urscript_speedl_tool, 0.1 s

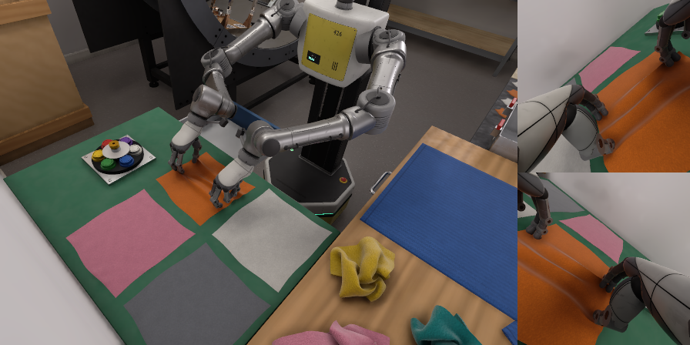R -201 757 766, -2 100 -3, -66 -4 -75, 45, tips 14 23 133, 25 84 135, 7 84 135, -11 44 71. L -58 757 625, -3 100 -2, 74 4 67, 46, tips 14 -22 133, 25 -84 135, 7 -83 135, -11 -43 71. Base. Camera 1593, 4 71 70, 100 -6 0

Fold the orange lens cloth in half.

speedl(in_tool([0.000, 0.000, 0.000, 0.00, 0.00, 0.00]), a=5) # right
rq_move(110) # right
set_thumb([0.000, 0.000, 0.000]) # right
set_index([0.000, 0.000, 0.000]) # right
set_middle([-0.002, -0.013, 0.000]) # right
set_ring([0.000, 0.000, 0.000]) # right
speedl(in_tool([0.000, 0.000, 0.000, 0.00, 0.00, 0.00]), a=5) # left
rq_move(123) # left
set_thumb([0.000, 0.000, 0.000]) # left
set_index([0.000, 0.000, 0.000]) # left
set_middle([0.000, 0.000, 0.000]) # left
set_ring([0.000, 0.000, 0.000]) # left
set_base([0.000, 0.000, 0.00])
